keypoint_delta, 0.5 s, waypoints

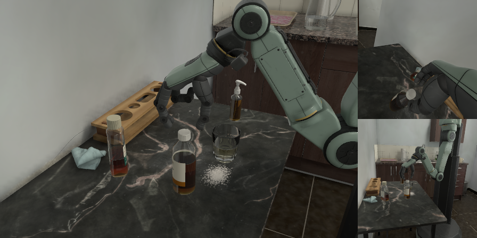R 12 351 641, -1 100 0, -98 -1 22, 53, tips 20 21 149, 30 92 150, 8 93 150, -13 48 79. Base. Camera 548, 0 47 88, 100 0 0

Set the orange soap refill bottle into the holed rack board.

R499512499498500499507501497t499501500i500498500m500498500r500500500 B500500500
